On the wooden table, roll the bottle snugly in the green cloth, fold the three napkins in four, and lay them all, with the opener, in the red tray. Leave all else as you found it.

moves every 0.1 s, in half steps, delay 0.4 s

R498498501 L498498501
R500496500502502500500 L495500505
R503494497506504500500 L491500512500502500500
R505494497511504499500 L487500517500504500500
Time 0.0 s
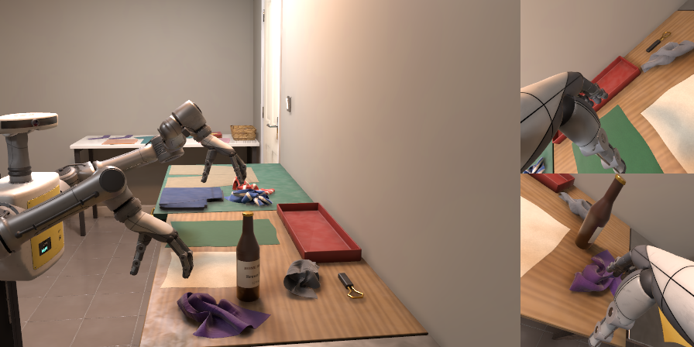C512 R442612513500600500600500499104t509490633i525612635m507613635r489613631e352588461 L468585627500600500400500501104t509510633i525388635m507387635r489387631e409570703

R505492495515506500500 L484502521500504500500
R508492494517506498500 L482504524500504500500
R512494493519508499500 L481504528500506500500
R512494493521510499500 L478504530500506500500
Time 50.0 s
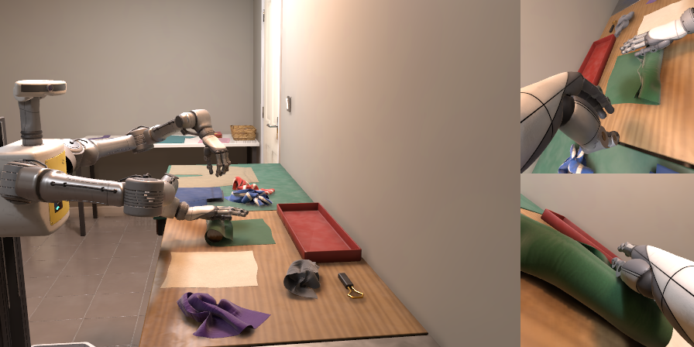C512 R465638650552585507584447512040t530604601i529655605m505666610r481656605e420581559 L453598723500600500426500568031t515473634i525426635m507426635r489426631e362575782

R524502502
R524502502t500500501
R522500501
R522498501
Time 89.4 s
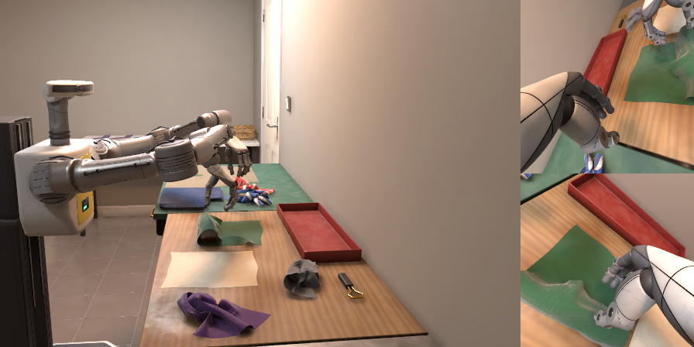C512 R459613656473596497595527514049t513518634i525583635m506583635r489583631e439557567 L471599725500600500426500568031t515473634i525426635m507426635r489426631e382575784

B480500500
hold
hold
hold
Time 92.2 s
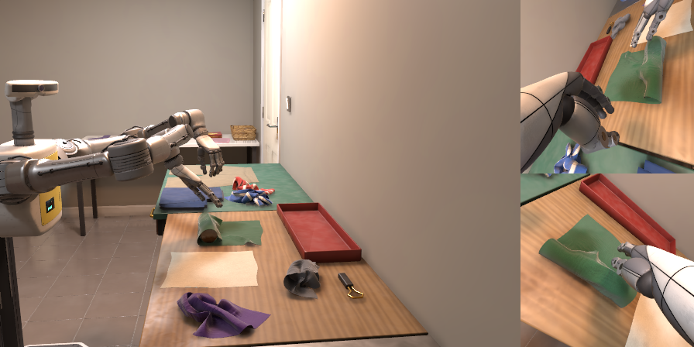C512 R435613651486599498598514514040t530604602i529655605m505666610r481656605e412556561 L446598722500600500427500568031t515473634i525426635m507426635r489426631e356575781

R510534492505500464500
R510538494507500465500
R509542496507500465500
R511550499504500466500
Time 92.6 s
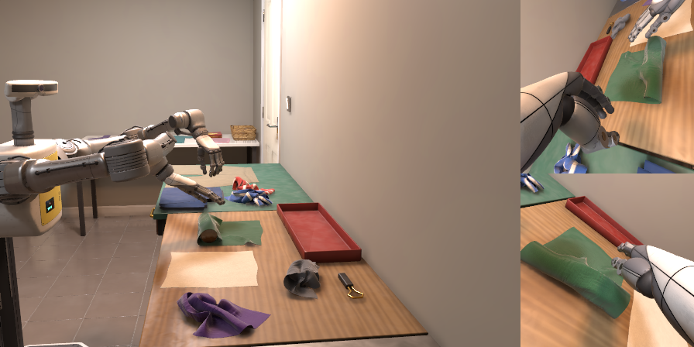C512 R439618647514599502598486514040t530604601i529655605m505666610r481656605e411556557 L446598722500600500427500568031t515473634i525426635m507426635r489426631e356575781

R510552500503500470500
R506544500503500478500
R502530500503500486500
hold
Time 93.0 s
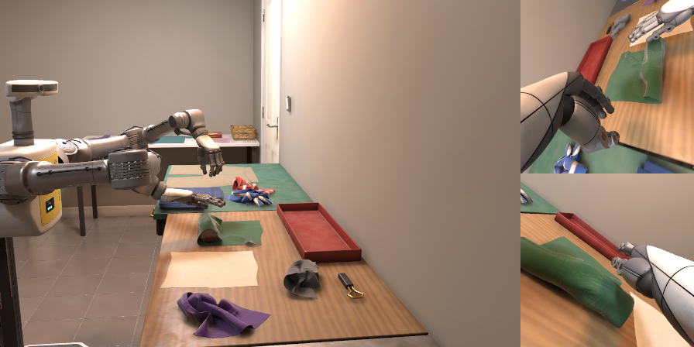C512 R443627647539592506591460513040t530604601i529655605m505666610r481656605e412562558 L446598722500600500427500568031t515473634i525426635m507426635r489426631e356575781

R499500498500500498500
hold
hold
R499500498
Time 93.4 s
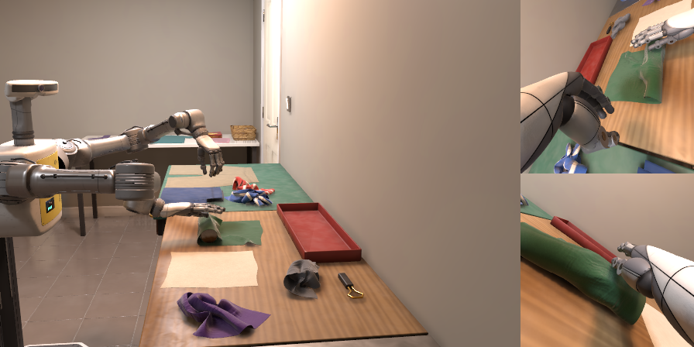C512 R445635647552585508584448512040t530604601i529655605m505666610r481656605e414571561 L446598722500600500427500568031t515473634i525426635m507426635r489426631e356575781

R500502498
R500504498
R498504500
R498504500
R499504498
R499504498
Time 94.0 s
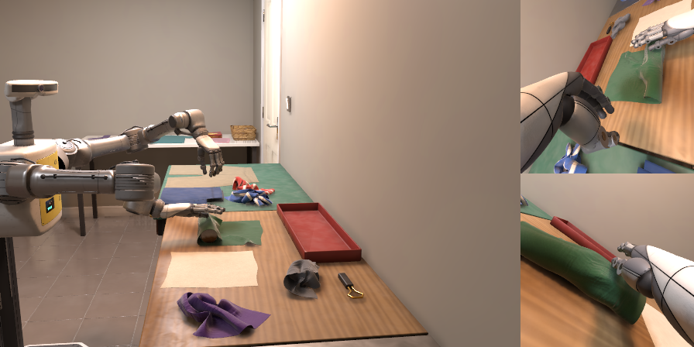C512 R445635647552585508584447512040t530604601i529655605m505666610r481656605e414572561 L446598722500600500427500568031t515473634i525426635m507426635r489426631e356575781

R499504498
R499504498
R499504498
R499504498
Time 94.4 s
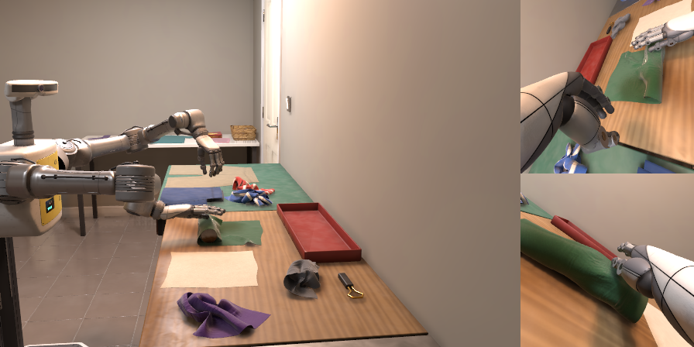C512 R445637647552585508584447512040t530604601i529655605m505666610r481656605e414572562 L446598722500600500427500568031t515473634i525426635m507426635r489426631e356575781

R499506498
hold
Rt499497503
hold
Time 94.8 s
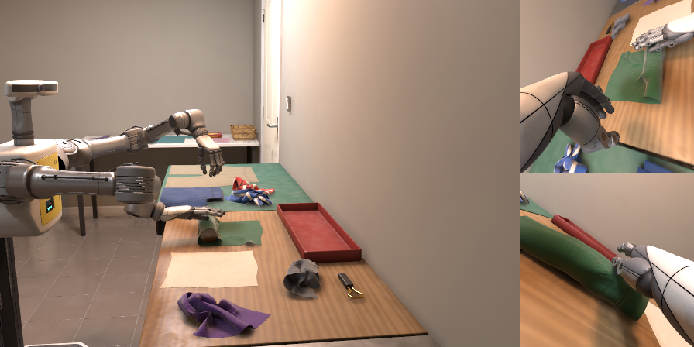C512 R445638647552585508584447512039t531605600i529655605m505666610r481656605e415573562 L446598722500600500427500568031t515473634i525426635m507426635r489426631e356575781

Rt499496505
hold
Rt499495506
R498502500
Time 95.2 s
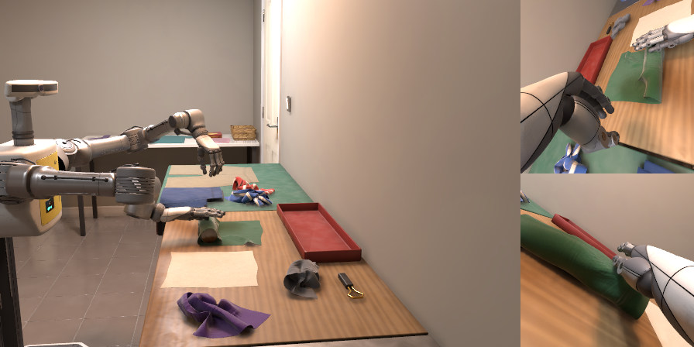C512 R445638647552585508584447512037t531607598i529655605m505666610r481656605e415574562 L446598722500600500427500568031t515473634i525426635m507426635r489426631e356575781

R502504499t498494507
R506502500
R508502500t498493508
R511504499t498493508
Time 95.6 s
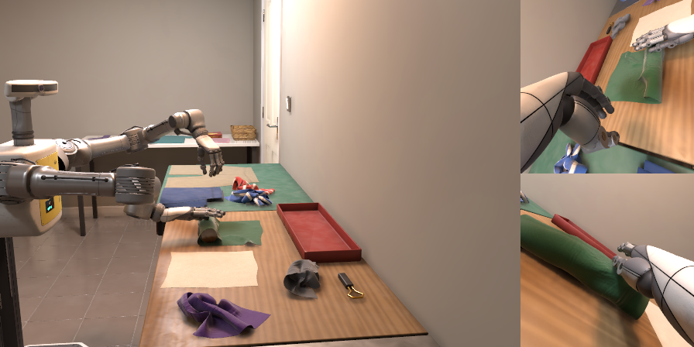C512 R445638647553585508584447512038t531607599i529655605m505666610r481656605e415574562 L446598722500600500427500568031t515473634i525426635m507426635r489426631e356575781

R513504499t498492509
R515502500
R516502500t498491510
R519504499
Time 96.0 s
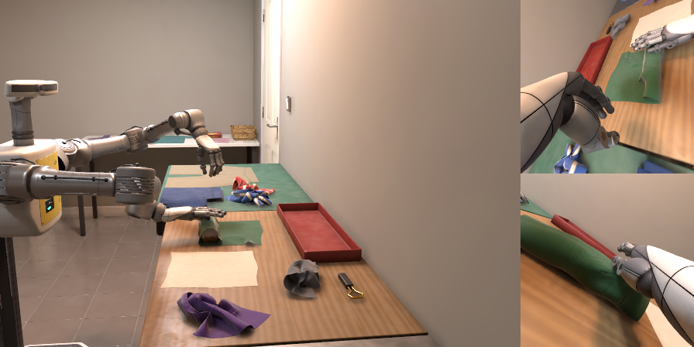C512 R446638648553585508584447512038t531607598i529655605m505666610r481656605e415574562 L446598722500600500427500568031t515473634i525426635m507426635r489426631e356575781

R521504499t498491510
R521502499
R523502500t498491510
R524504502t498491509
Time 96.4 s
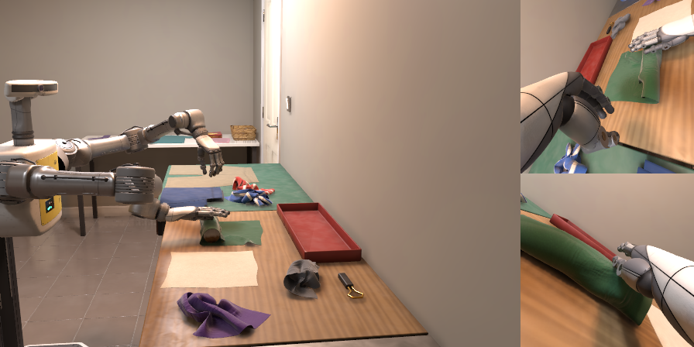C512 R449638648553585508584447512038t531606599i529655605m505666610r481656605e415574562 L446598722500600500426500568031t515473634i525426635m507426635r489426631e356575781

R527504500
R527504500
R527504500t497490511
R527504500t497489511
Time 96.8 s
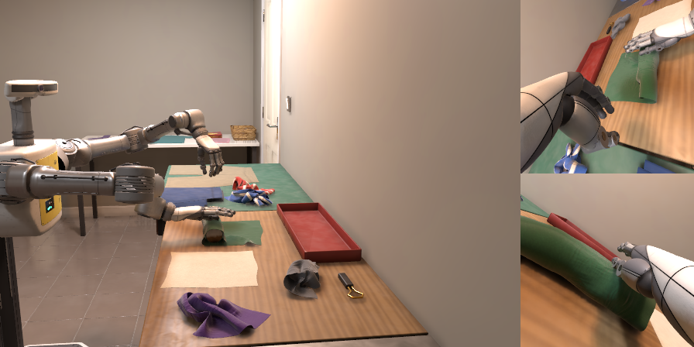C512 R454638649553585508584447512040t530604601i529655605m505666610r481656605e414573561 L446598722500600500427500568031t515473634i525426635m507426635r489426631e356575781

R529504501t498491510
R527504499t498493507
R527504499t499495506
R527504499
